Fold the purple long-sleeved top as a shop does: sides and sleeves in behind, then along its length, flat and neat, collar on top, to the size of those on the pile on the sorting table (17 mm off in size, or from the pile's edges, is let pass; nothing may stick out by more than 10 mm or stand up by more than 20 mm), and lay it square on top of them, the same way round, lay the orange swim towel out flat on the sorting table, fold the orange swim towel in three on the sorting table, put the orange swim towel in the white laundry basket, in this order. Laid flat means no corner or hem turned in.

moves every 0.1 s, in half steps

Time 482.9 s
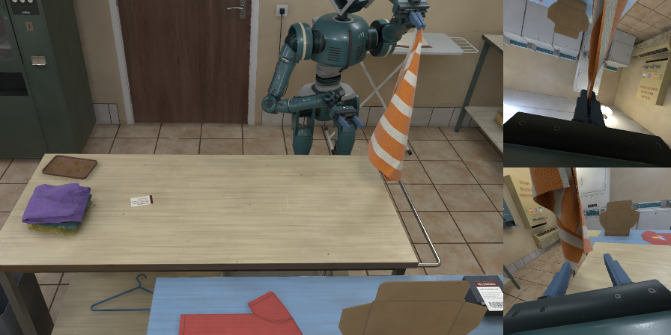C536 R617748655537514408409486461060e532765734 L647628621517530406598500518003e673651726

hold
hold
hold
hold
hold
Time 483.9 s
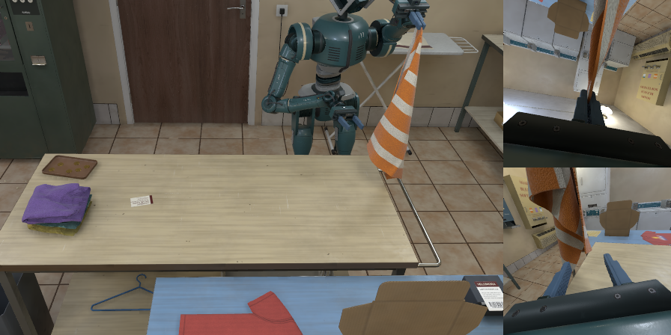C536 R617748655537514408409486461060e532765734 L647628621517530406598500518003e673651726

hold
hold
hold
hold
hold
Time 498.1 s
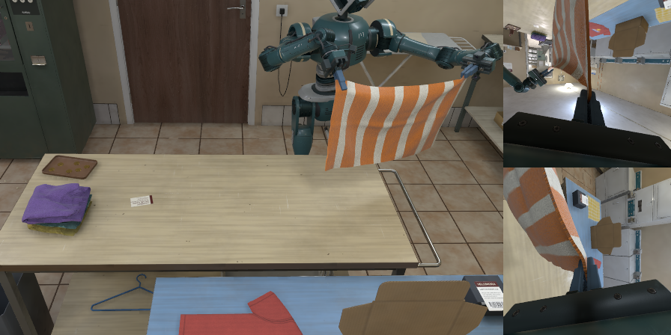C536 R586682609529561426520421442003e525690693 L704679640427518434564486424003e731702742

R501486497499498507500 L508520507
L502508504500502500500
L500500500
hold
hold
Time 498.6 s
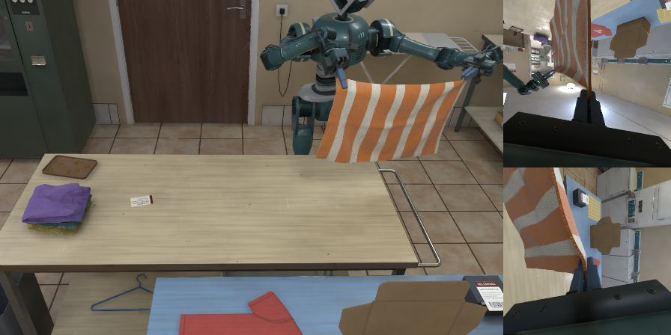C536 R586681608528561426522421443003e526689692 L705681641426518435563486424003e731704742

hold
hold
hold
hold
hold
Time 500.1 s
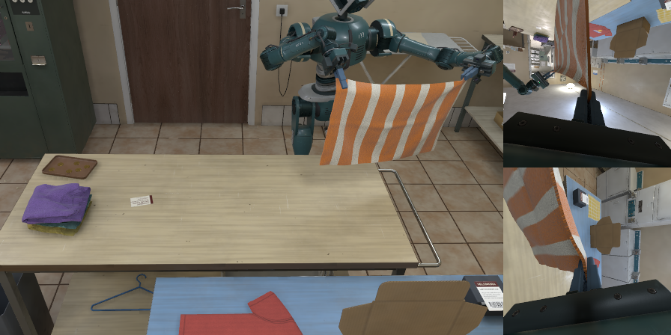C536 R586681608528561426522421443003e526689692 L705681641426518435563486424003e731704742

hold
hold
hold
hold
hold
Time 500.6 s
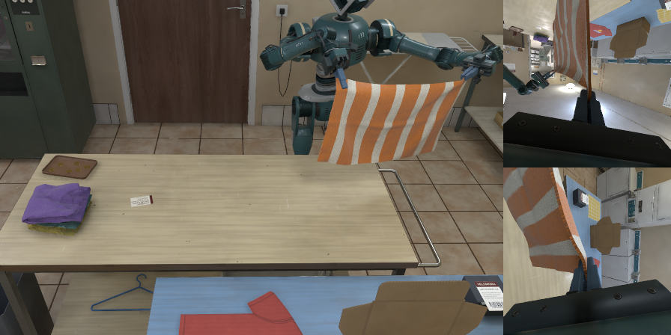C536 R586681608528561426522421443003e526689692 L705681641426518435563486424003e731704742

hold
hold
hold
hold
hold
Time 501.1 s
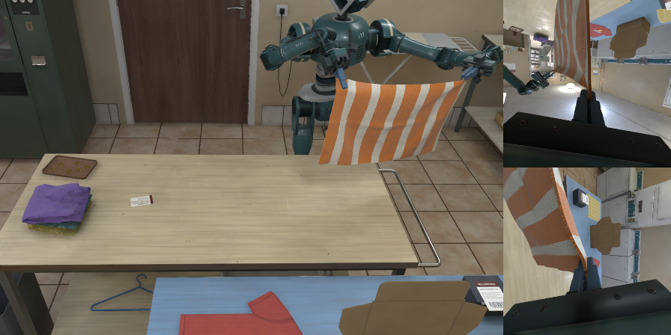C536 R586681608528561426522421443003e526689692 L705681641426518435563486424003e731704742

hold
hold
hold
hold
hold
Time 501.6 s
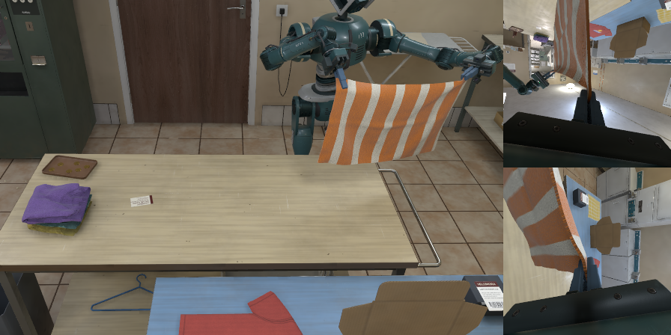C536 R586681608528561426522421443003e526689692 L705681641426518435563486424003e731704742

hold
hold
hold
hold
hold
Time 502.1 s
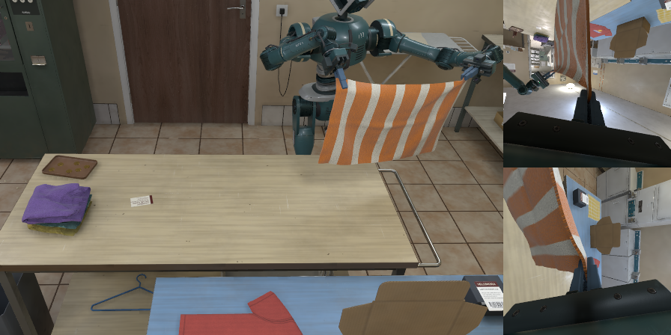C536 R586681608528561426522421443003e526689692 L705681641426518435563486424003e731704742

hold
hold
hold
hold
B502496498
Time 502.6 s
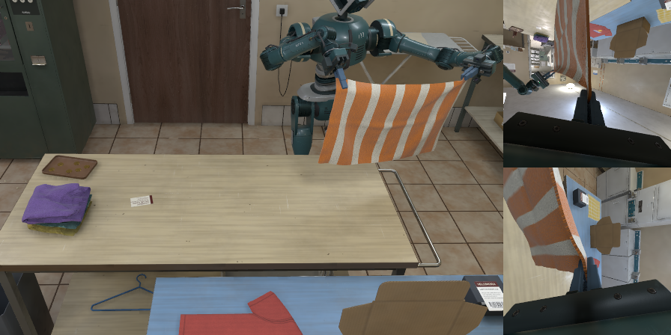C536 R586681608528561426522421443003e526689692 L705681641426518435563486424003e731704742

B504492496
R497502499500498500500 B506487494
R495502498 B508483492
B510478490
B512475488
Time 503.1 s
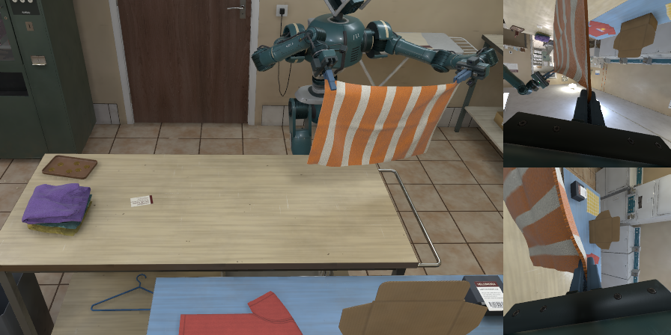C536 R575681604526561426521421442003e517689690 L696681634424517437561486422003e724704734

B513471487
B514468486
B516466484
B517464483
L500500500 B517462482
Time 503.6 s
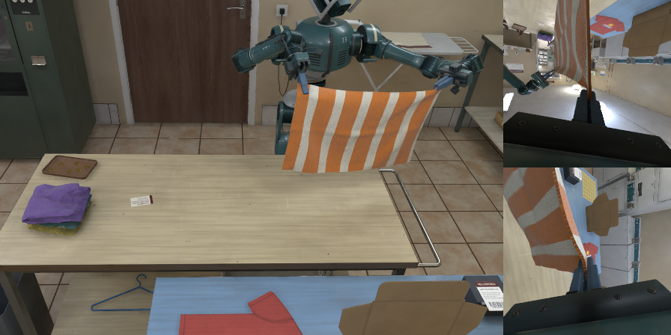C536 R547681594522561424517421441003e497689684 L669681616421518442557486419003e706704717

B517461482
B518461482
B518461482
B518461482
B517463482
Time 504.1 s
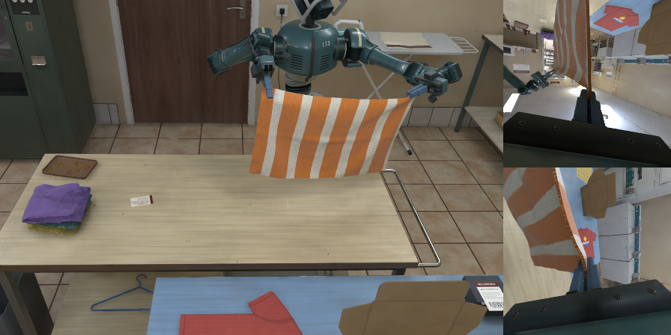C536 R519681586517561423514421440003e472689678 L642681601417518447552486415003e683704698

B516464483
B515467485
B514469486
B513473487
B511476489
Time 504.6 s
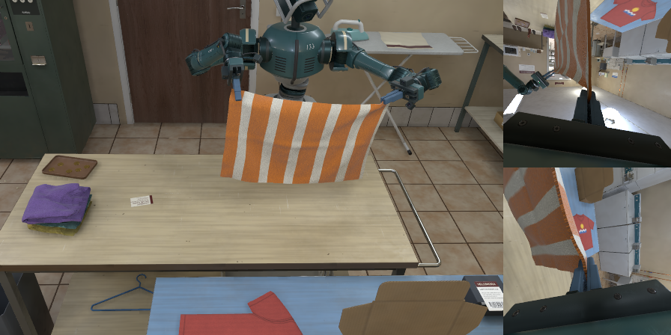C536 R491681580513561422510421440003e451689675 L614681587414518452546486412003e662704683

B510480491
B508484492
B506488494
B503493496
R503498501500502500500
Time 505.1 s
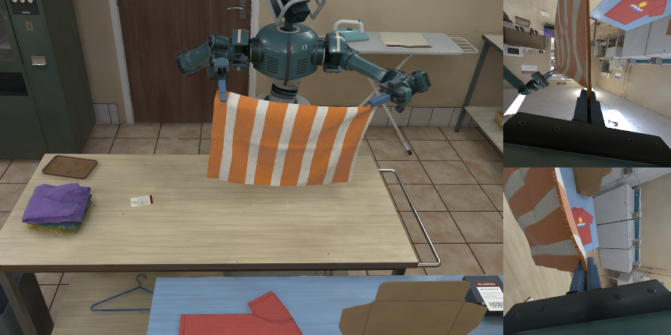C536 R480681578511561422509421439003e441689674 L604681583413518454544486411003e653704676

hold
hold
hold
hold
R498500501
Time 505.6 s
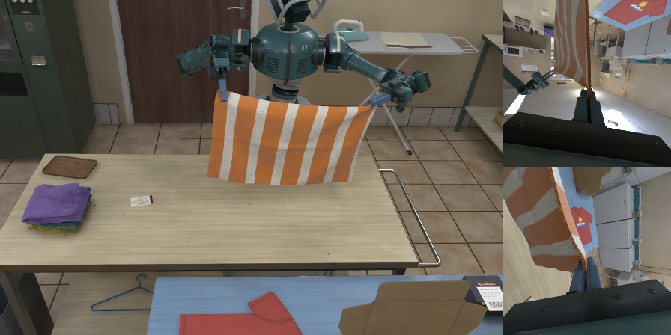C536 R481681578510561422509421439003e441689674 L604681583413518454544486411003e653704676

hold
hold
hold
hold
hold
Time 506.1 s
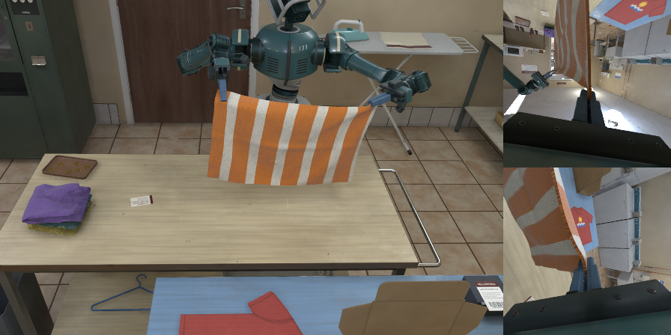C536 R481681578510561422509421439003e441689674 L604681583413518454544486411003e653704676

hold
hold
hold
hold
hold
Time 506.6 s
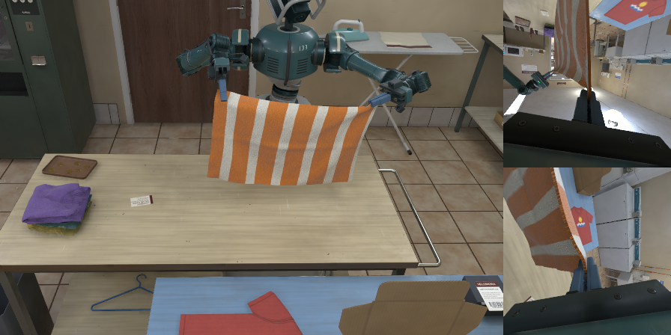C536 R481681578510561422509421439003e441689674 L604681583413518454544486411003e653704676

hold
hold
hold
hold
R497510493 L496506495
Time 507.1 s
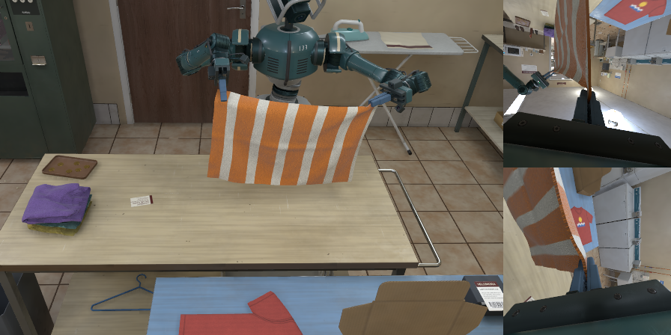C536 R481681578510561422509421439003e441689674 L604681583413518454544486411003e653704676

R493522485 L491514491
R487540477502502499500 L487524486497502499500
R481550473 L484530483497502497500
R480558476503502501500 L482536484497504497500
R480558480 L483540488
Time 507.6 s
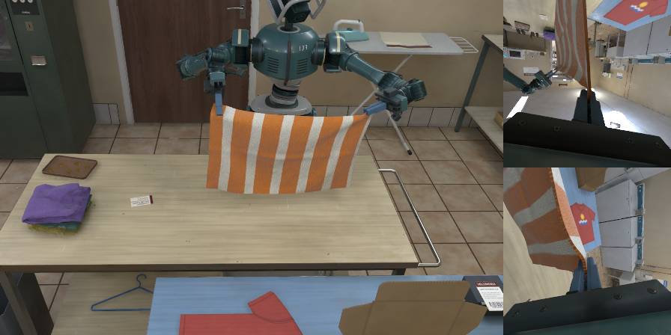C536 R477692573510562422508422438003e441694673 L601687579413518455543484411003e650706674

R483560486502502499500 L485544491497502499500
R485562491504502498500 L487546495495502498500
R489564494 L489548496495504498500
R491564500503502501500 L494550501495504498500
R494562511503502501500 L497552512490508493500
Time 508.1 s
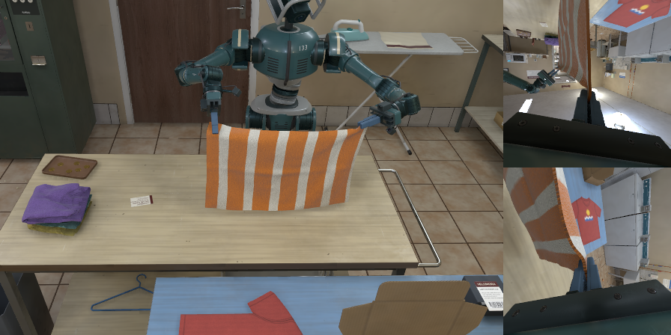C536 R474708571509564424507423436003e439701675 L598700578412517456540480411003e648712674

R497556523504502500500 L499554527486512489500
R498552534 L498550540486514489500
R498546540504500500500e471514528 L498548545488514488500
R498544545 L500548548486514489500
R496544546504500500500 L500548548485514487500
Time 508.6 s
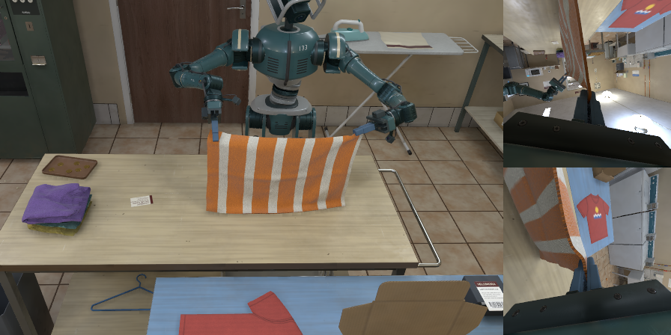C536 R473723581508566425507425434003e432707682 L597714589409522465526464410003e653720680

R496544546504500500500 L498548549485514487500
R496544544507500501500 L498546549484516485500
R496544546 L498546549483516486500
R498542545504500500500 L498546549483516486500
R498542545504500500500 L499548551483516488500
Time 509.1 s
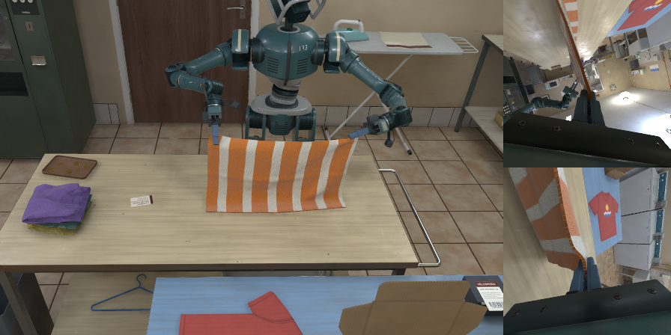C536 R473734593508569428508428431003e425710691 L597727602408529474509449415003e658725688

R496542546506500499500 L499546551483516486500
R496542546 L500546548484516485500
R498542545504500500500 L498546549484516485500
R497544543505498502500 L498548549485516487500
R497544543505498502500 L500550548483516488500
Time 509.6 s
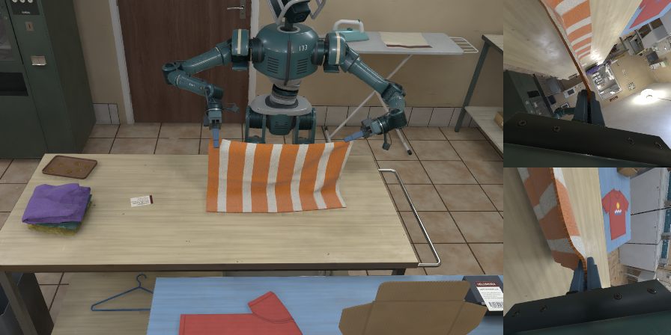C536 R472745605508572431509430429003e421712699 L596739615409536482490437423003e663728697

R496542544504500500500 L499548547483516486500
R496542544504500500500 L499548547484516485500
R497544543504500500500 L500548548485514487500
R497546543505500502500 L500550548485514487500
R498544545505500502500 L499548547483516486500
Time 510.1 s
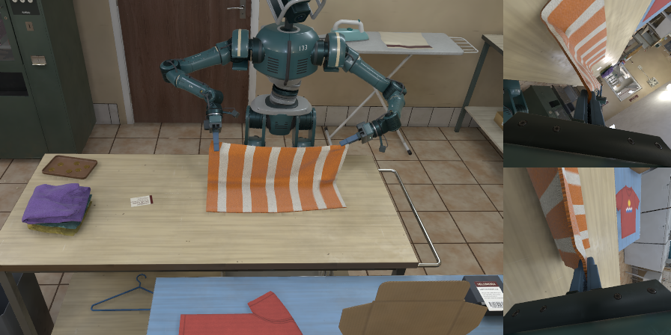C536 R472756615508574433509433427003e417713707 L596751627411544487475429434003e667730705

R497542543504500500500 L499548547483516486500e514492527
R497544541504500500500 L499548547485514487500
R497546543506500499500 L499548547485514487500
R497544543506500499500 L497550547484516485500
R497544543505500502500 L499548547484516485500
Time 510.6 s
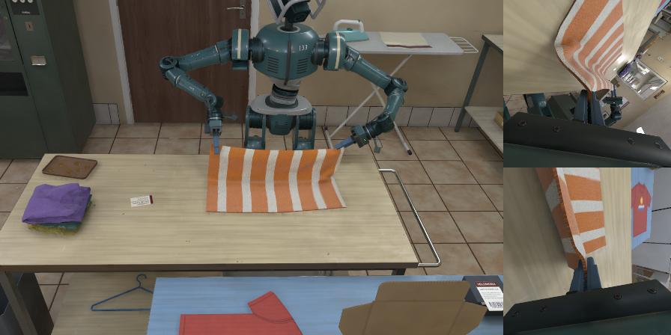C536 R471767626508577436509436424003e415713714 L596763639416553492458425450003e670728712

R497544543 L499548547485514487500
R497544543504500500500 L499548547485514487500
R497544543504500500500 L499550547483514488500
R497544541504500500500 L499548547483516488500
R498544540504500500500 L499548547485516487500
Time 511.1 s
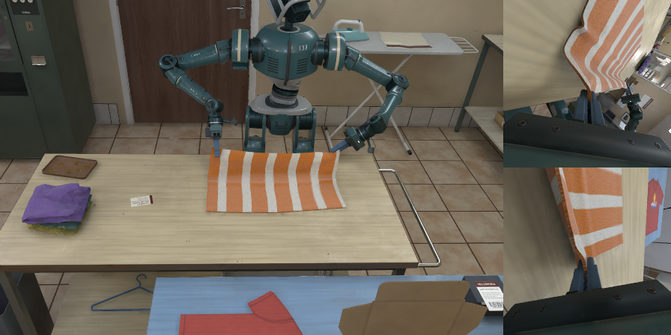C536 R470780639508579439510438422003e413713719 L595777652422562495442424469003e672727719

R497544541505500502500 L499548547484514485500
R497544543505500502500 L500550544484514485500
R497544543504500500500 L498548545485514487500
R498544540504500500500 L498548545485514487500
R498542540504500500500 L500546544485514487500
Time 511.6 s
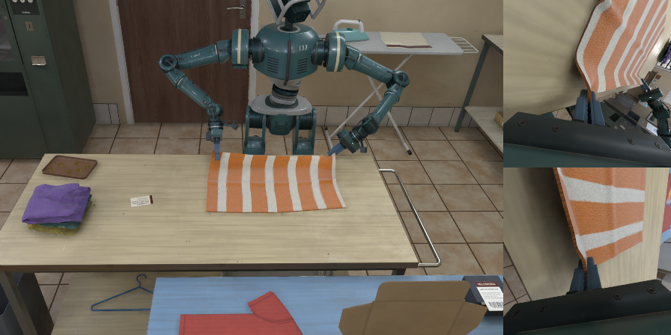C536 R470791650507581442510441420003e413714723 L595790664429570495431429487003e674725724

R498534534504500500500 L499538538489512490500
R498526525 L499528527492508493500
R499514512 L499516513496504495500
hold
R500500500
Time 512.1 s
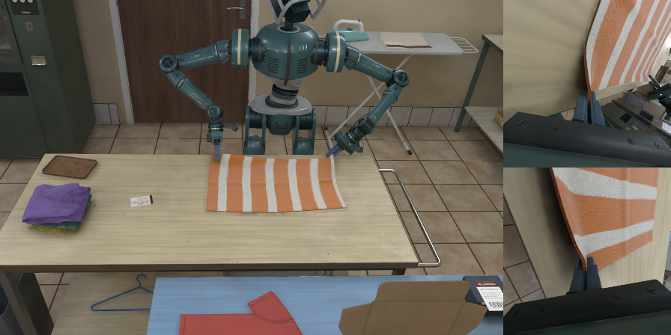C536 R470796654507582443510443419003e413715724 L595795669432573495427432494003e674725726

hold
hold
R500498500500500500515 L502496499498500501515
R500494500 L502494499
hold
R498496501 L501496502
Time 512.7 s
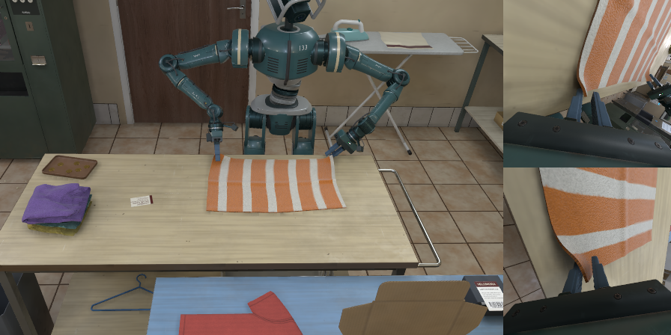C536 R470795654507582443510442419018e413714724 L595794669432573495427432495018e675724726

R497486512504500500500 L512486501
R495470524512500501500 L526474504
R496452530521498502500 L541456503501500497500
R502444530527494501500 L548446498500498496500
R523446507527488501500 L543446483500494489500
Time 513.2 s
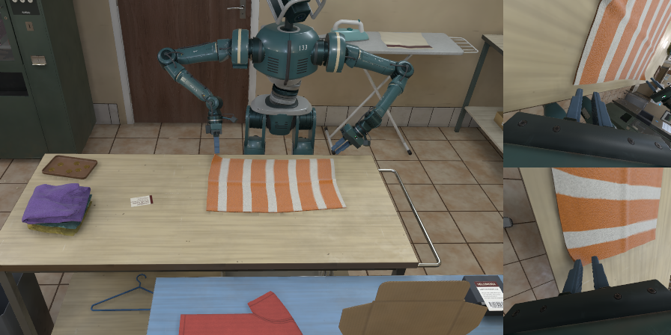C536 R469786660507588454512453412018e411707727 L603786669433574494426433494018e678713728

R547456483526482499500 L533456465499490483500
R567466470525478497500e522542427 L525466449499488478500
R578474469523480498500e530546412 L520474443499488478500
R578484482518496496500e535542418 L513484446498488481500
R572492494512512497500e537538431 L506490451499490483500
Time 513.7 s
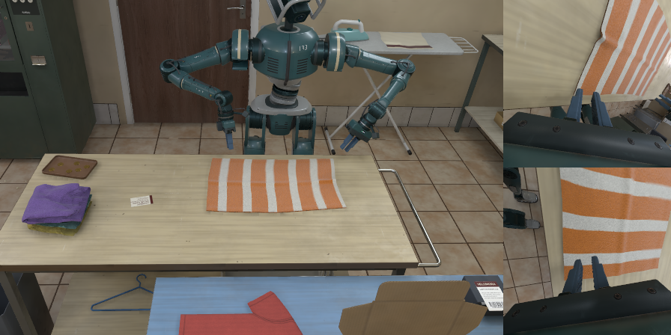C536 R484778654514596474525471408018e417716710 L609778658447584488417445488018e678713725

R565498499507526497500 L500496456500492485500
R565498499505532496500 L497498460499494487500
R564498500503534497500 L495498460499494487500
R564496502503534497500 L493498461499494487500
R564498502503534497500 L490498463499492487500
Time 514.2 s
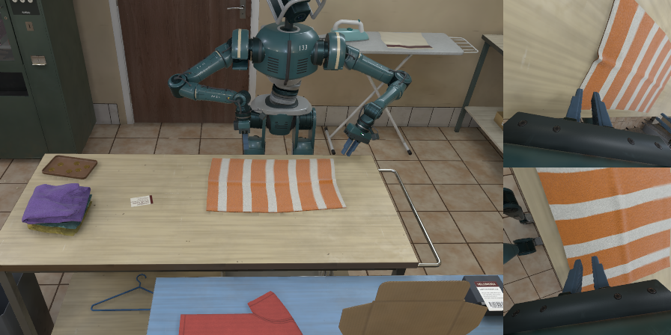C536 R503777654510597476496476403018e428726695 L608777646460590484411457482018e673723717

R564498500503534497500 L489498466499492487500
R564498502505534496500 L489498466499494487500
R564498502505534496500 L489498466499494487500
R564500502503534497500 L489500466499492487500
R565500503503534497500 L489498466499492487500
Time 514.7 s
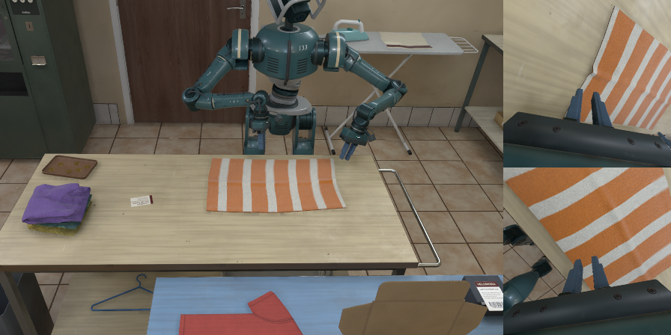C536 R520776654505597477466480408018e445735683 L605776637472594481408467476018e667730707

R568500504505534496500 L489500466499494487500
R567498503505534496500 L491500465499494487500
R568500504503534497500e574512469 L491500465499494487500
R570500504502534495500e571494463 L492498464499492487500
R572498505502534495500e570478460 L495498465499492487500
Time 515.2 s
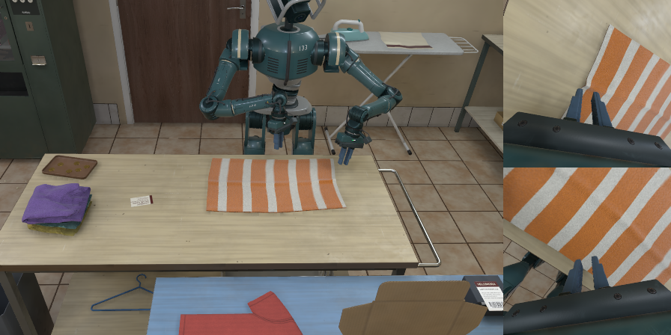C536 R536776655502598478441484421018e464739674 L603776629482596479407477472018e660734696

R574498504505534496500e573480467 L499500463499494487500
R579500506506532495500e577480472 L501500462501494487500
R581502509506530495500e579488482 L502500462500492485500
R585500514507528492500e583500493 L503502459498492486500
R589502521509526491500e583510504 L505504458498492486500
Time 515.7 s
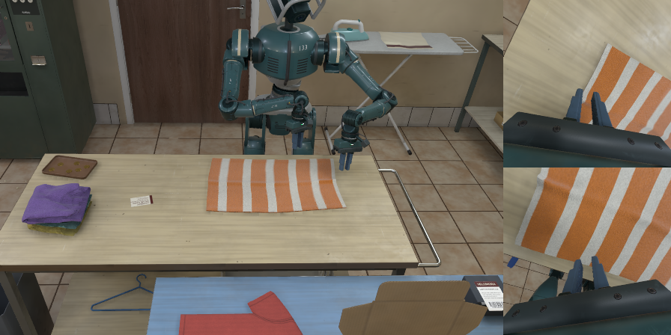C536 R556776656500598482420489441018e485736668 L603776619496597478407488465018e652734687

R590504525509522491500 L506504460498492486500
R587504527509520491500 L506504460498492486500
R572504523507518492500 L505504467499494487500
R552502518506512495500 L503502477500496491500
R526502510503506497500 L501500488
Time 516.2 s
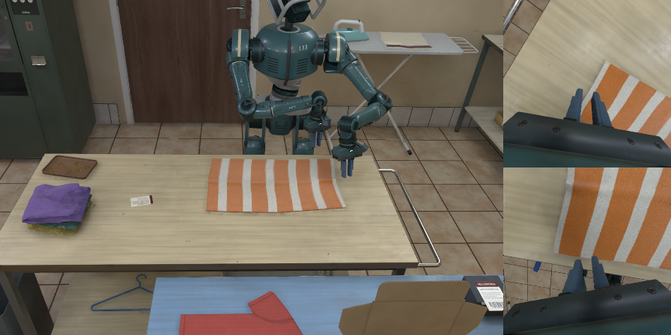C536 R579777662504599490409499458018e504738671 L604777608510597477409500459018e645733680

R508500503 L501500497499498498500
L500500500
hold
hold
B499503497
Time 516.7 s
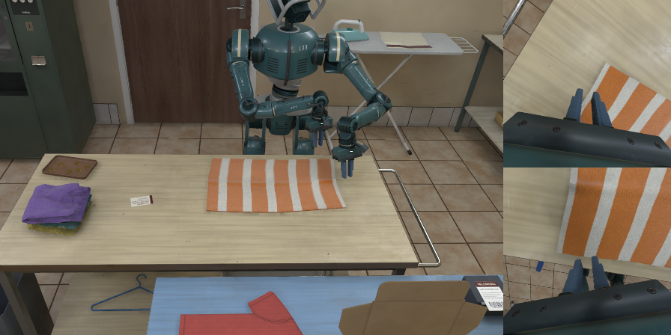C536 R580777663505599491409500459018e504738671 L605777608511597477409500459018e644733679

B498508492
B497513485
B496519480
B494524474
B493528470
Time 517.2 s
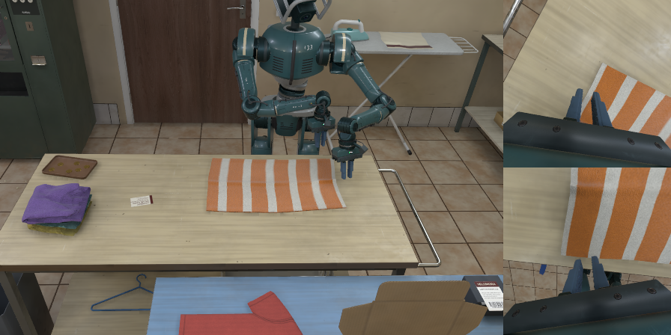C536 R582777662504599490407500464018e508738675 L604777606510597476407500464018e648733676

B493531466
B492534463
B492537460
B491538459
B492538459
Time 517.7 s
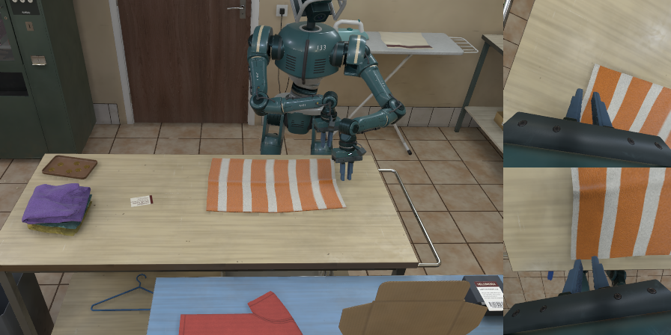C536 R590777661502599490402500479018e516738685 L602777603506597475402500479018e655733666

B492537460
B492536461
B492533464
B493530467
B494526471
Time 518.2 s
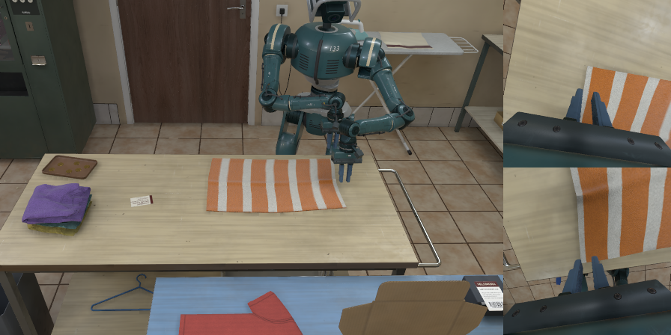C536 R596777660501599489400500492018e526738693 L600777600502597474400500492018e661733655

B495522476
R500500500 B496517481
B497512487
B498506493
hold
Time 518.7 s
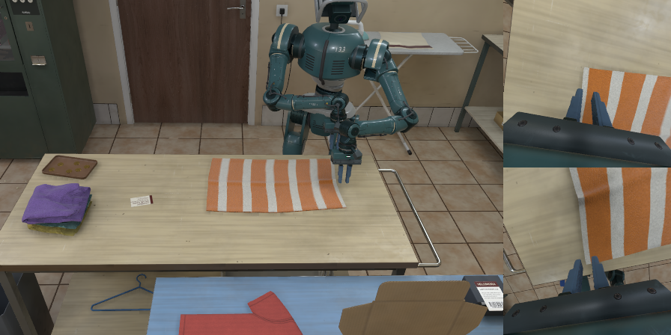C536 R598777659500599490400500497018e531738696 L599777599501597474400500497018e664733649

hold
hold
hold
R500502500 L500502500
R496508500 L495508502
R489518500 L486518504
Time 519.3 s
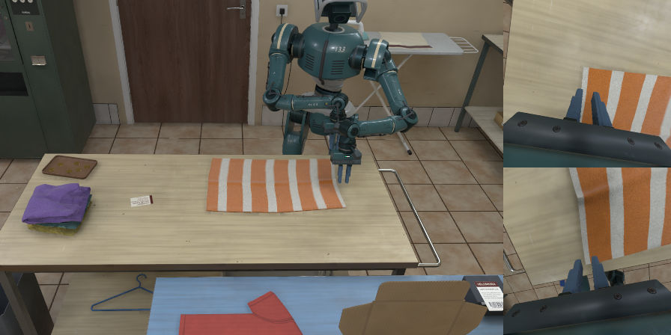C536 R598778659501599489400500497018e531738696 L599778599501597474400500497018e663733649

R482530499 L479530507
R479540498 L477538508
R482546499 L477544508
R487548499500498500500 L483546506
R491550500 L488548503
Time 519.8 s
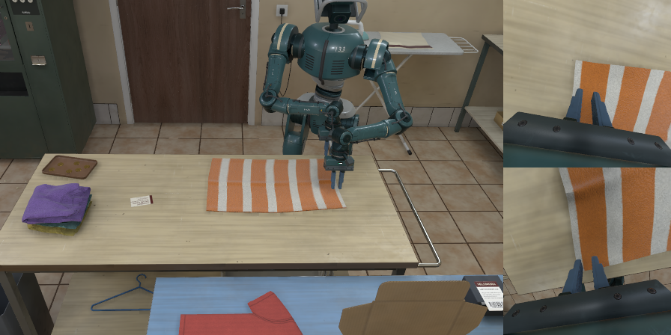C536 R593788659501599490400500496018e527743699 L594788601501597474400500497018e659737651

R496548500 L495550502500498500500
R498540501 L498542501
R499530498 L500528500
R499514498 L500514500
R500504500
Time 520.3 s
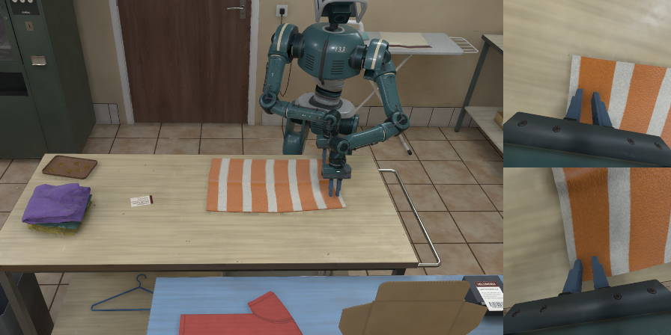C536 R592797659500599490400500496018e527746702 L593797601501597474400500496018e657740652

hold
hold
R500502500 L500502500
R500504500 L500504500
L500504500
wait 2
R500502500 L500502500
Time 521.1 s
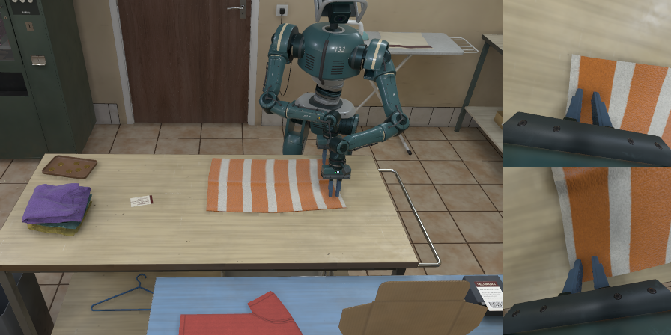C536 R592798659501599490400500496018e527746702 L593798601501597474400500496018e657740652

R500504500 L500504500
hold
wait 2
R500502500
R500504500
hold
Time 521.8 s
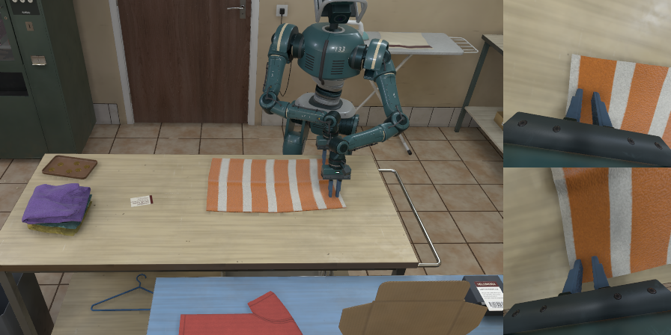C536 R592799659501599489400500496018e527746702 L593798601501597474400500496018e657740652

hold
L500502496
R501502497 L500502489
L498502486
R500502496 L497502484
